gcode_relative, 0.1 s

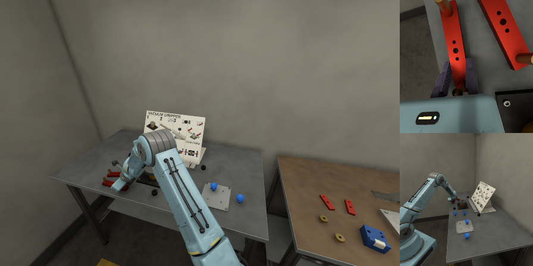R 730 99 18, 50 36 -78, 58 -81 0, 27. Base. Camera 12 129 664, 68 -54 -50, -62 -79 0

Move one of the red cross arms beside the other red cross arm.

G91 G1 X0.3 Y0.4 Z-1.8 A0.0 B0.0 C0.0 S0.0
